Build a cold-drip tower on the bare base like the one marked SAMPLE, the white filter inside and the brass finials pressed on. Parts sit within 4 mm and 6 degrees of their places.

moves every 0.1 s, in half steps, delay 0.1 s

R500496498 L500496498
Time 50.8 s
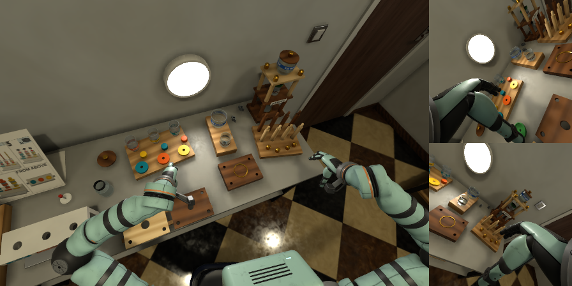C560 R599657311500600500495500600080t513490603i520589604m505590605e656638244 L477672304500600500505500400081t513510603i520411604m505410605e418660248

hold
Li501500500
Lm501500500
Li502500500m502500500
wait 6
Ri501500500
Rm501500500
Ri502500500m502500500
hold
hold
hold
hold
hold
L498498500
L492496509502500498500
L478494526505498497500e496524509
Re497500505 L458494545509496496500e496542511
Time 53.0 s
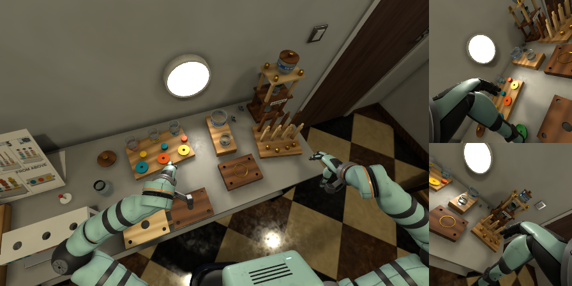C560 R599657311500600500495500600080t513490603i520589604m505590605e656639244 L475672307501600502506501400081t513510603i520411604m505410605e418662248

R498498498 L436500557511494494500e494554509
L410508564509488494500e491564504
L381522564509482494500e488576498
L351540554507476497500e486584487
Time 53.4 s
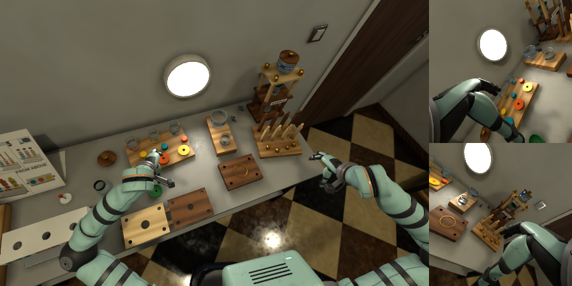C560 R599658311500600500495500600080t513490603i520589604m505590605e656639244 L451676322507599509516508402081t513510603i520411604m505410605e415675248

L325560537502470500500e486584477
L314574512497466504500e486580467
L316586484493466505500e487574461
L330586464489468506500e490564459
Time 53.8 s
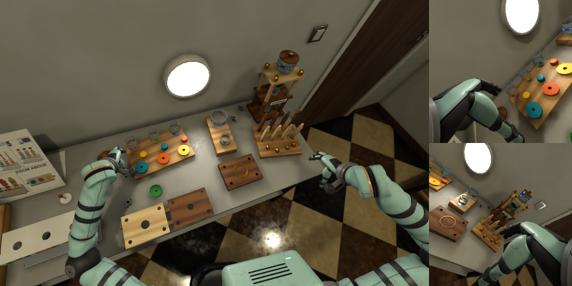C560 R599658311500600500495500600080t513490603i520589604m505590605e656639244 L416690324505600508537506407081t513510603i520411604m505410605e412692241

L354576453488472508500e493550462
L393560454488478508500e496534471
L438534465493486505500e497518483
L475512483497494504500
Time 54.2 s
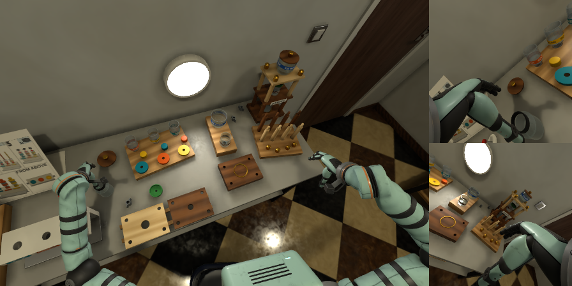C560 R599657311500600500495500600080t513490603i520589604m505590605e656639244 L391704316501600501551500414081t513510603i520411604m505410605e410700233

L495500495
hold
hold
hold
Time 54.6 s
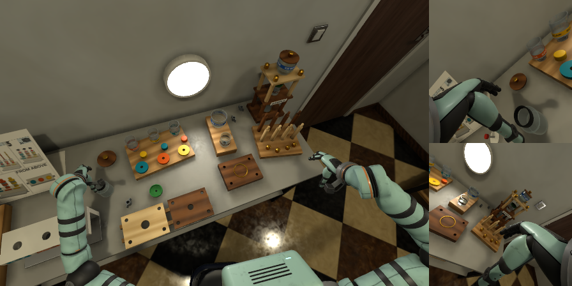C560 R599657311500600500495500600080t513490603i520589604m505590605e656639244 L390705315500600500551500414081t513510603i520411604m505410605e410700233

hold
L503496496
L505492495
hold
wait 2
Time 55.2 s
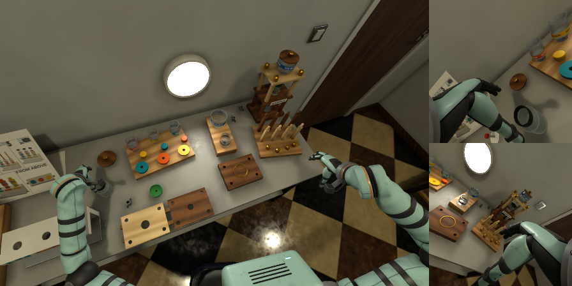C560 R599657311500600500495500600080t513490603i520589604m505590605e656639244 L391704315500600500551500414081t513510603i520411604m505410605e410700233

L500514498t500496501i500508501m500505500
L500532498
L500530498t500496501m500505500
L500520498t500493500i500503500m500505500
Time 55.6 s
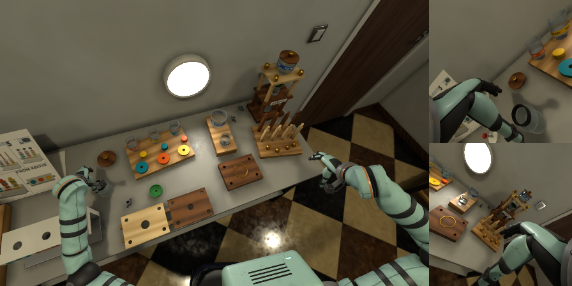C560 R599658311500600500495500600080t513490603i520589604m505590605e656639244 L391710315500600500551500414077t513507604i520419605m505415605e411703231

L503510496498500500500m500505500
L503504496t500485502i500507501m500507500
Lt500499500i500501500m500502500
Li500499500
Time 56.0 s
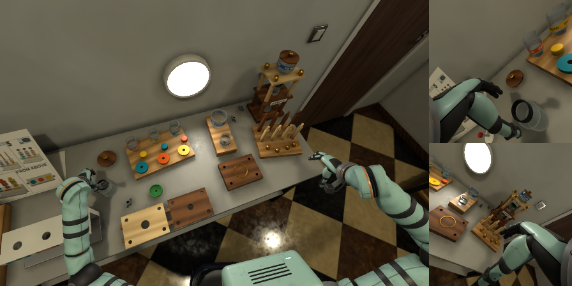C560 R599657311500600500495500600080t513490603i520589604m505590605e656639244 L391712315500600499551499414061t513496606i520423606m505421605e411704231

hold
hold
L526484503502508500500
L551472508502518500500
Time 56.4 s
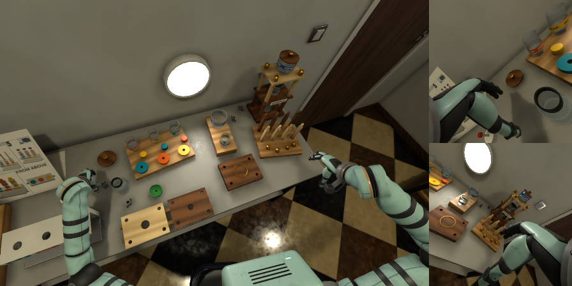C560 R599657311500600500495500600080t513490603i520589604m505590605e656639244 L393711315500600500549500413068t513501605i520420606m505420605e411704231

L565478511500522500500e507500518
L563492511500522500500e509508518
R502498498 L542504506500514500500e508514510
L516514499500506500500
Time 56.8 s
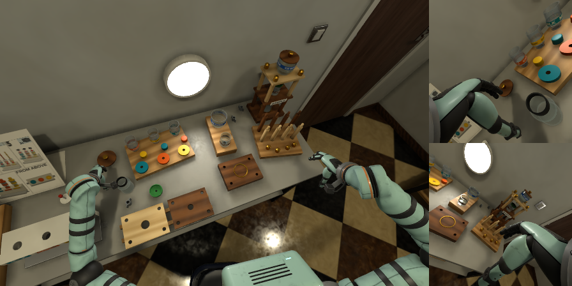C560 R599658311500600500495500600080t513490603i520589604m505590605e656639244 L404709318500600500537500407068t513501605i520420606m505420605e412705233

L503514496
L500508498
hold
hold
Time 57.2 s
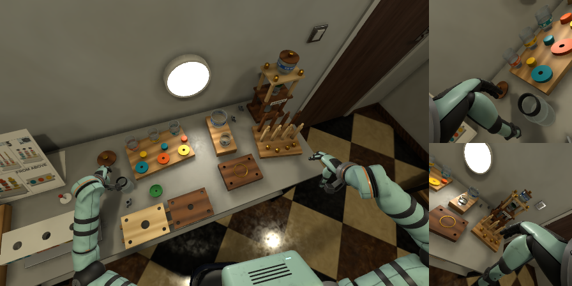C560 R599657311500600500495500600080t513490603i520589604m505590605e656639244 L405712318500600500536500407068t513501605i520420606m505420605e412707233

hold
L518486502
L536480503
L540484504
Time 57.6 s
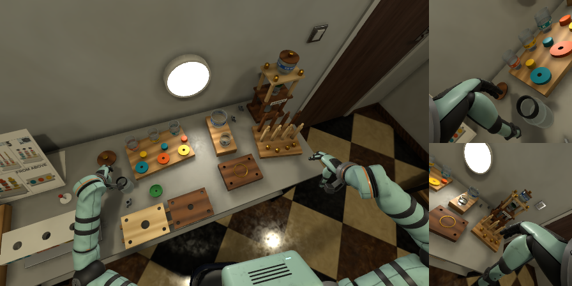C560 R599657311500600500495500600080t513490603i520589604m505590605e656639244 L409710318500600500536500407068t513501605i520420606m505420605e412705234

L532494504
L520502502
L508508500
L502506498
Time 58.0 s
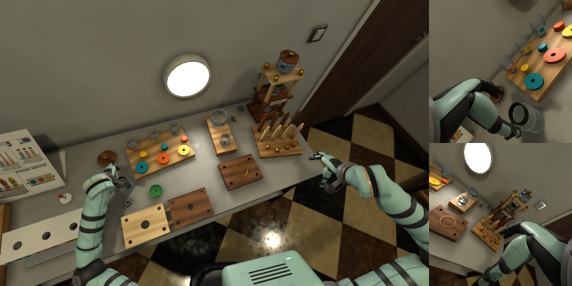C560 R599658311500600500495500600080t513490603i520589604m505590605e656639244 L413711319499600500536500407068t513501605i520420606m505420605e412705235

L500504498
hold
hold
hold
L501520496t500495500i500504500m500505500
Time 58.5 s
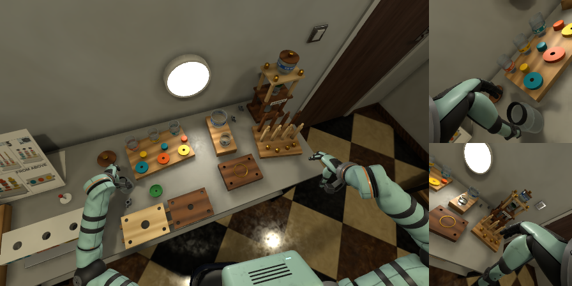C560 R599658311500600500495500600080t513490603i520589604m505590605e656639244 L413712319500600500536500407068t513501605i520420606m505420605e413706235

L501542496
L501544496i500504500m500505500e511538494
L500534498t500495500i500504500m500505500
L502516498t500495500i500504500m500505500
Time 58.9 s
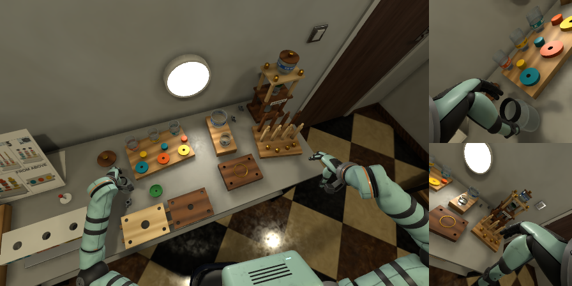C560 R599658311500600500495500600080t513490603i520589604m505590605e656639244 L413720319500600500536500407059t513496605i520424606m505425605e414712233

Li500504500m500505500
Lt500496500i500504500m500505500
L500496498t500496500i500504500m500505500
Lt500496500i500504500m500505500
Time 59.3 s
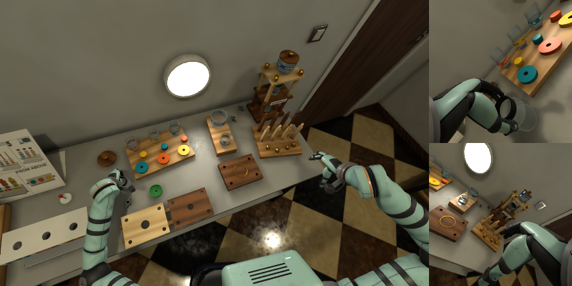C560 R599657311500600500495500600080t513490603i520589604m505590605e656639244 L414722319500600500536500407048t513491605i520430606m505432605e414713232

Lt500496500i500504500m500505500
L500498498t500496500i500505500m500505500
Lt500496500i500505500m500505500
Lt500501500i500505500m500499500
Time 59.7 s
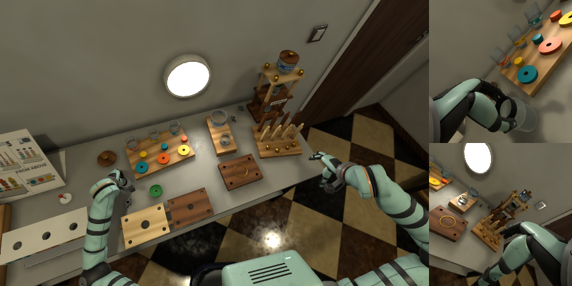C560 R599658311500600500495500600080t513490603i520589604m505590605e656639244 L413722319500600500536500407040t513488605i520435606m505436606e414713232

Li500503500m500499500
Lt500495499m500503499
Lt500490499i500503499m500505499
L500496498t500488499m500506499
Lt500492499m500504499
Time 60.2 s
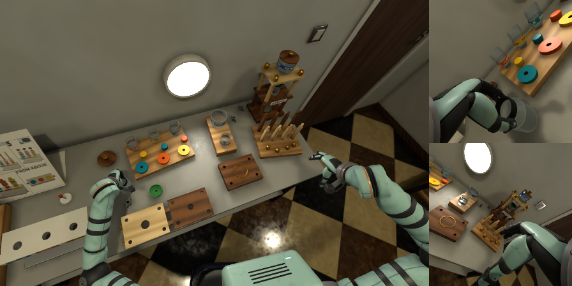C560 R599658311500600500495500600080t513490603i520589604m505590605e656639244 L413722319500600500536500407038t513487604i520436605m505437605e414713232

Lt501491499i500504499m500505499
hold
L500496498
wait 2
L503472496t500490499i499505500
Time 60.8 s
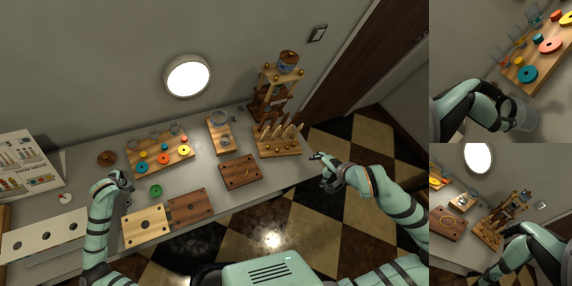C560 R599658311500600500495500600080t513490603i520589604m505590605e656639244 L413722319500600500536500407038t513487604i520436605m505437605e414713232

L508450489
L527446469502504500500
L545452446500508500500t501489498m500506498
L556464432500508498500t501488498i499506499e483482462
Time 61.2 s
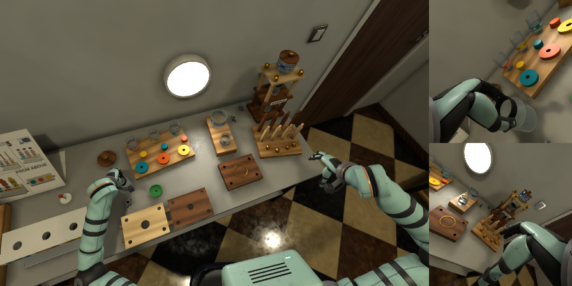C560 R599658311500600500495500600080t513490603i520589604m505590605e656639244 L419712313499600501533501406038t513487605i520436605m505437605e411706229

L565476429500510498500e485486460
L577480442498512500500e488478477
L587480464498514500500m500506499
L590480498498514498500
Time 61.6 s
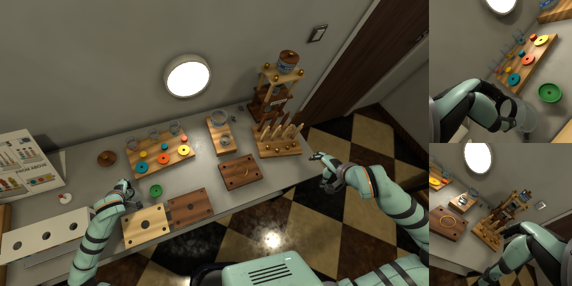C560 R599657311500600500495500600080t513490603i520589604m505590605e656639244 L432708302499600501526501404038t513487604i520436605m505437605e408702223

L588480528498512498500e508460563
L582480547498512498500e520474582
L575482554500510498500e531488588
L560484547502508498500
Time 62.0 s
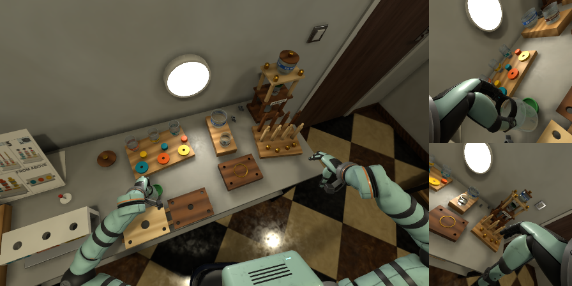C560 R599658311500600500495500600080t513490603i520589604m505590605e656639244 L451705309500600500518500402038t513487604i520436605m505437605e412695239

L544486533502506498500
L525490517
L509494504500502500500
hold
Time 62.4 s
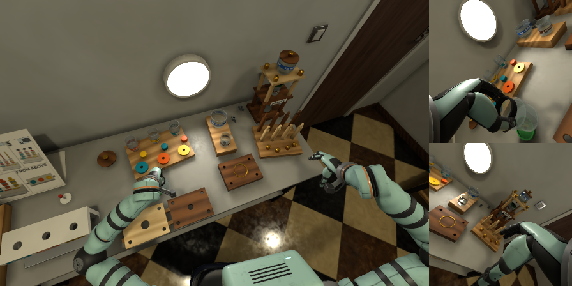C560 R599658311500600500495500600080t513490603i520589604m505590605e656639244 L459703316500600500514500401038t513487604i520436605m505437605e415694246

hold
R500496498
R501488496e499494504 L501488496e495480493
R501476494502500500500e500486502 L499474496502500498500e491448482
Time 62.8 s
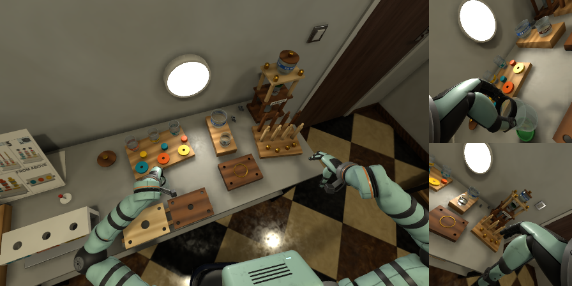C560 R599657311500600500495500600080t513490603i520589604m505590605e656638244 L459703316500600500514500401038t513487604i520436605m505437605e414692245

R502464490e498472500 L499460494e494432478
R502454490e496460499 L501452494502500500500e500428482
R501446494e494452499 L501444496e503424486
R500446498e492450498 L501444496e504430489
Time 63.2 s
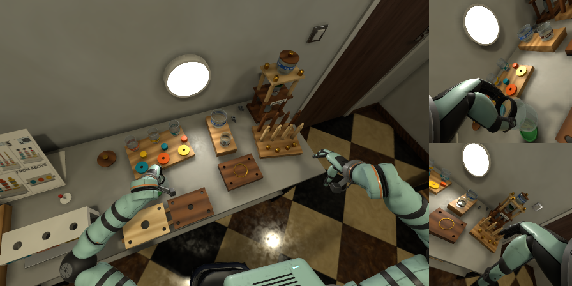C560 R599648309500600501495499600080t513490603i520589604m505590605e656630243 L459693315500600502514502401038t513487604i520436605m505437605e413675240

R500454500502500500500e493454496 L500452498e506444491
R500458500e495458497 L500458500e506452493
R500462498e495460497 L500462500e507458493
R500460498500500500500e495458497 L500458498e507456493
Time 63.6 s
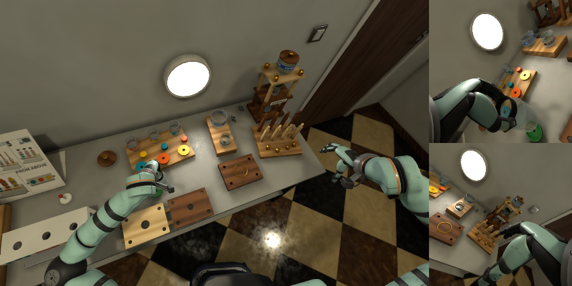C560 R599638310500600501495499600080t513490603i520589604m505590605e655620241 L458683315500600501514501401038t513487604i520436605m505437605e414662238

R500458498e494456499 L501456496e507454493
R500458498e495456497 L500456498e507454495
R500458498e495456497 L500458498e507456495
R500460500e494458499 L500460498t499488498i500505499e507458495
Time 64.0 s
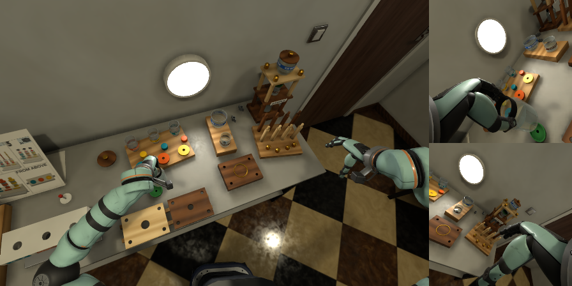C560 R599628310500600501495499600080t513490603i520589604m505590605e654610240 L458673315500600501514501401038t513487604i520436605m505437605e416652236

R502460500e494458499 L502458500e509456498
R502460500500500500500e494458499 L500458500e509456498
R500458498e494458499 L500458498e507454495
R500456498e492458500 L500458498e507454497
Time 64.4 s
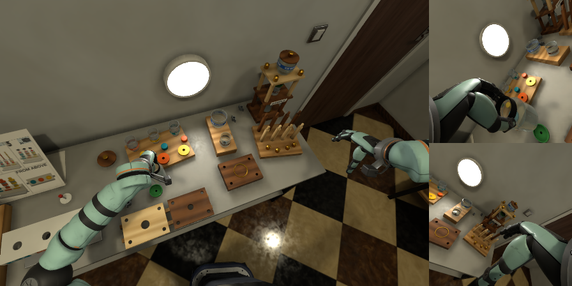C560 R599619310500600501495499600080t513490603i520589604m505590605e653601239 L458665315500600501514501401038t512487604i520436605m505437605e417641235

R500462500e493462503 L500462498t501489498e508458500
R500472500498500500500e496466501 L500470500e507462497
R502480500e498474502 L500480500500500500500e506468499
R502492502 L502492498498500500500e504484501
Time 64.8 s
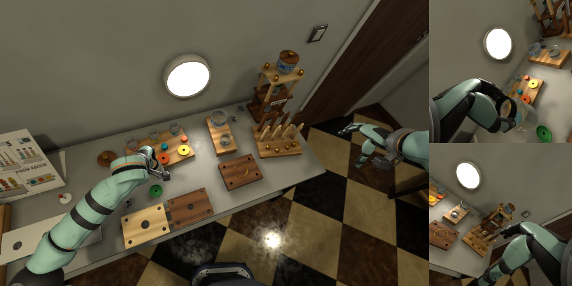C560 R599613310500600500495500600080t513490603i520589604m505590605e652593238 L458659315500600501514501401038t512487604i520436605m505437605e418632233

R500498500
hold
hold
Lt502488499
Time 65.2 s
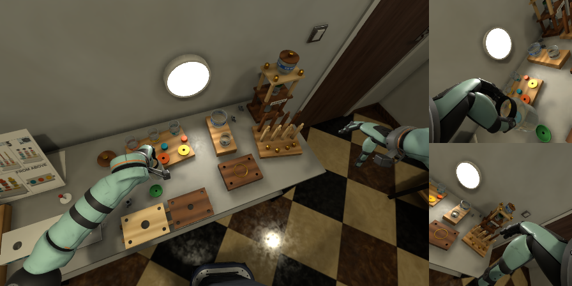C560 R599614311500600500495500600080t513490603i520589604m505590605e652593239 L459659316500600500514500401038t512487604i520436605m505437605e418632234

hold
B501495506
B504487518
B508477532
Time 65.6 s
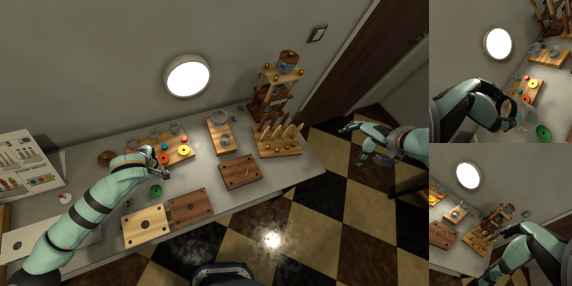C560 R598613312500600500494500600080t513490603i520589604m505590605e653593242 L457659314500600501515500401038t514487605i520436605m505437605e419632231

L510494502 B512467545
B515459555
B518454563
B519450570
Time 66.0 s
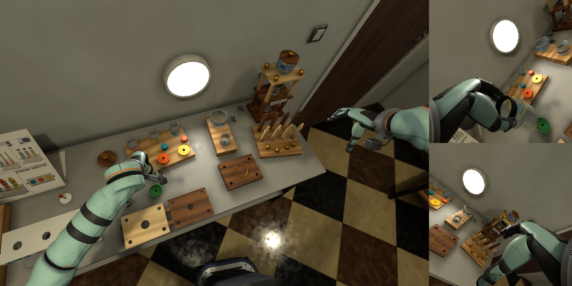C560 R594613326500600500479500598080t513490603i520589604m505590605e658593267 L454659308500600500530500405038t514487605i520436605m505437605e429632219

B520448573
B521448573
B520450570
B518453565
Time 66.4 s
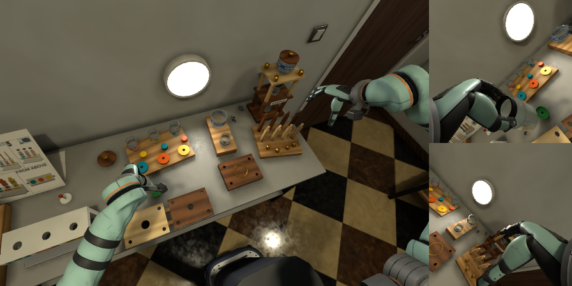C560 R581613347500600500456500590080t513490603i520589604m505590605e658593302 L450659295500600500552500415038t514487605i520436605m505437605e446632204

B515459556
B512466546
B509475535
B505485522
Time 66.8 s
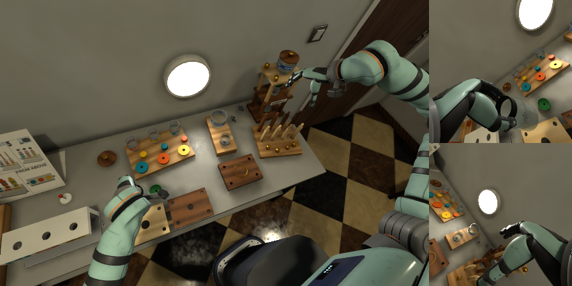C560 R572614359500600499443500582080t513490603i520589604m505590605e654593325 L450659288500600500564500423038t514487605i520436605m505437605e458632196

hold
hold
hold
hold
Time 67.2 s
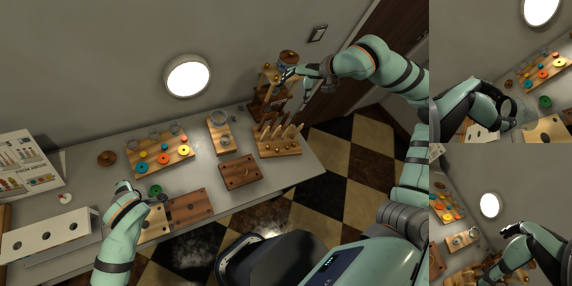C560 R569613358500600500442500581080t513490603i520589604m505590605e653593327 L449659286500600501566500424038t514487605i520436605m505437605e459632195

hold
L509498506
L528506514500504500500
L550514524500508500500
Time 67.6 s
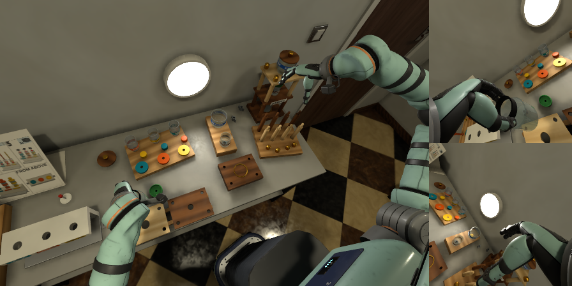C560 R570613359500600500442500581080t513490603i520589604m505590605e653593327 L450659287500600500565500424038t514487605i520436605m505437605e459632197

L568522533500510500500
L584530543500512500500
L592532549500514500500
L594532550500514500500
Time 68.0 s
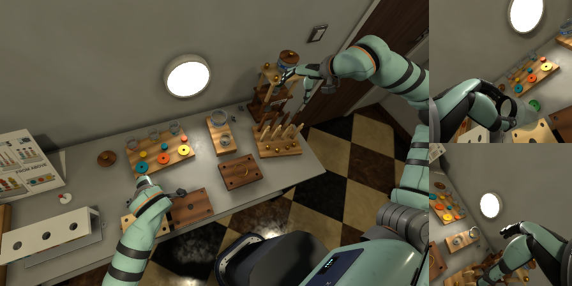C560 R570613359500600500442500581080t513490603i520589604m505590605e653593327 L466666296500600500559500419038t514487605i520436605m505437605e461637208

L592532549500514500500t499489499m500507498
L591532547501514499500
L591532544501514499500
L591532544500514500500
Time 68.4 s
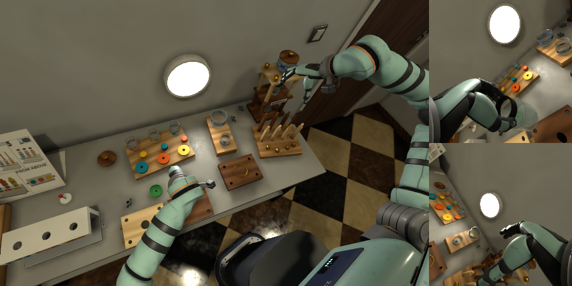C560 R570613359500600500442500581080t513490603i520589604m505590605e653593327 L489675308500600500549500413038t513487605i520436605m505437605e465643222

L591532547500512500500
L591532547501512499500t501488498
L590532546503514500500
L590532546501514501500
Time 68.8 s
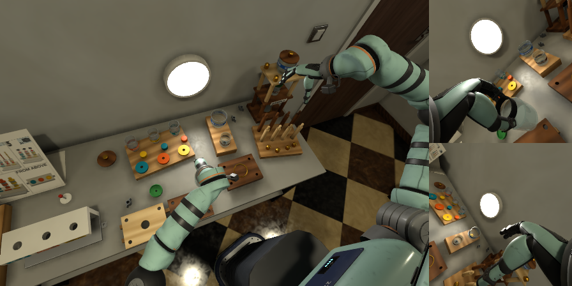C560 R570613359500600500442500581080t513490603i520589604m505590605e653593327 L506682318500600500541500409038t513487605i520436605m505437605e475648237

L590530546500514500500
L590532546501514499500
L590532546501514499500
L588532547501514499500
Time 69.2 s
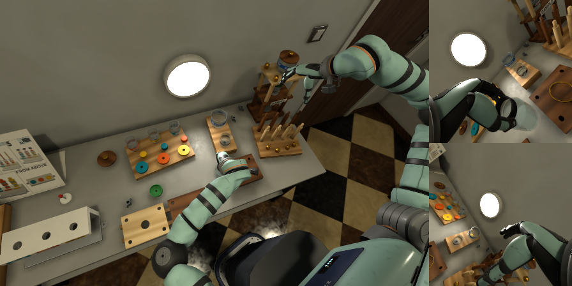C560 R570613359500600500442500581080t513490603i520589604m505590605e653593327 L526690329500600499531499405038t513487605i520436605m505437605e488653250

L588532547501514499500
L584534543503512500500
L565544533503510500500
L545552522501508499500
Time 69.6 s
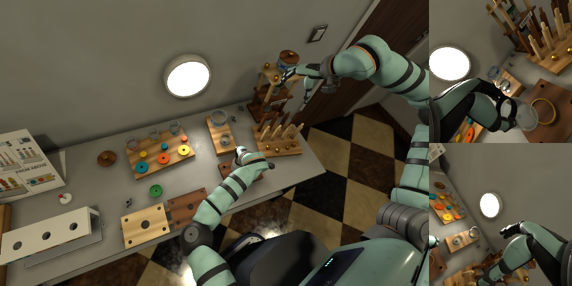C560 R570613359500600500442500581080t513490603i520589604m505590605e653593327 L545698340499600499522499402038t513487605i520436605m505437605e504656259

L521542510
L504526501
L497514497
L497506497
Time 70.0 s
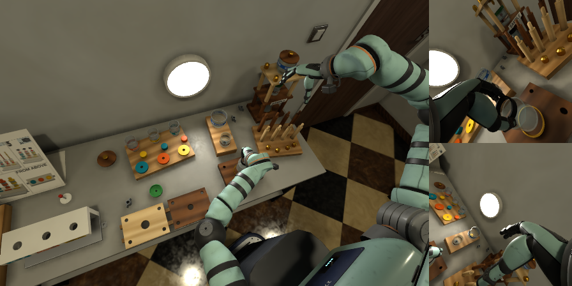C560 R570613359500600500442500581080t513490603i520589604m505590605e653593327 L550707342500600499519500402038t513487605i520436605m505437605e508660260

hold
hold
L500496497
hold
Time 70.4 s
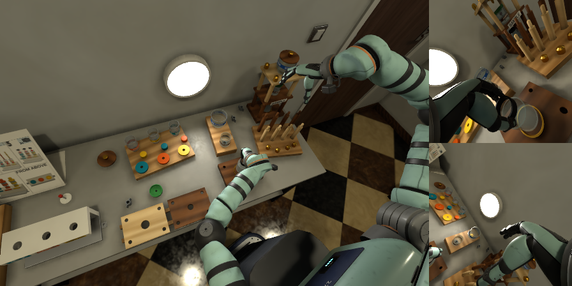C560 R570613359500600500442500581080t513490603i520589604m505590605e653593327 L550708342500600500519500402038t513487605i520436605m505437605e508660260

hold
hold
L497496494
hold
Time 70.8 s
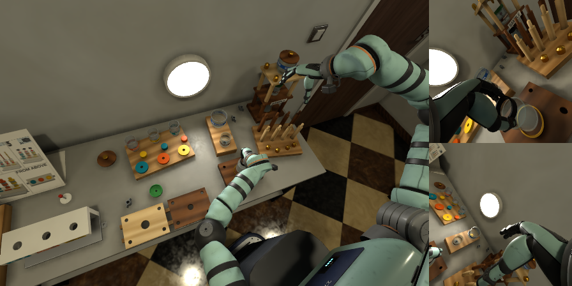C560 R570613359500600500442500581080t513490603i520589604m505590605e653593327 L549708342500600500519500402038t513487605i520436605m505437605e508660260

L499496496
hold
hold
L500508494
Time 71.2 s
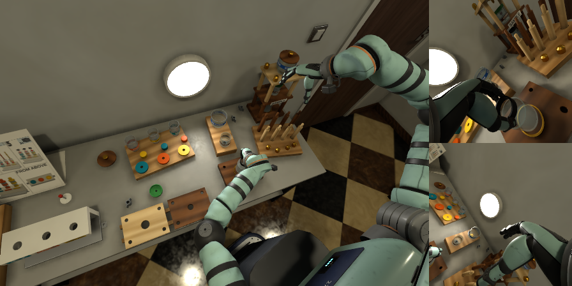C560 R570613359500600500442500581080t513490603i520589604m505590605e653593327 L549708342500600500519500402038t513487605i520436605m505437605e508660259

L499520493
L497520494
L499514496
L500506497
